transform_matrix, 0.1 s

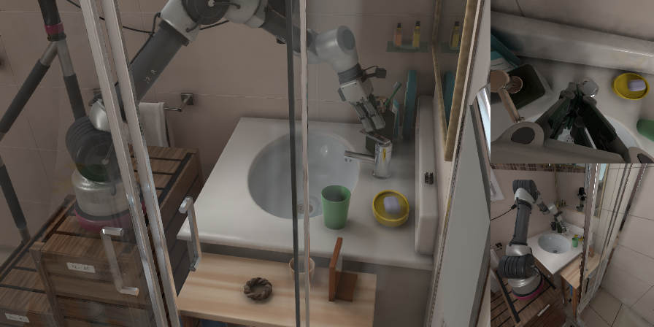R 885 299 138, 44 -8 -89, -17 -99 0, 0. Camera 925 -1038 878, -25 80 -54, 96 25 -7
matrix: 0.880 -0.171 0.443 0.885 -0.152 -0.985 -0.079 0.299 0.450 0.002 -0.893 0.138; gripper: 0.000

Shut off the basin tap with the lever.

matrix: 0.879 -0.180 0.442 0.885 -0.160 -0.984 -0.083 0.297 0.449 0.003 -0.893 0.150
